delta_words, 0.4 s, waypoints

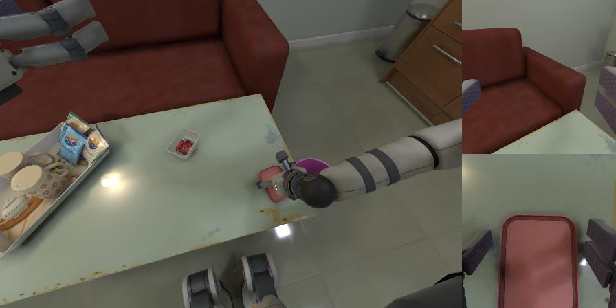R 137 543 230, -16 84 51, 92 -6 40, 101. L -227 105 271, 31 7 95, 95 -2 -31, 120. Camera 561, 0 87 50, 100 0 0

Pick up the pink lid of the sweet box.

R right 0 close 23 L right 0
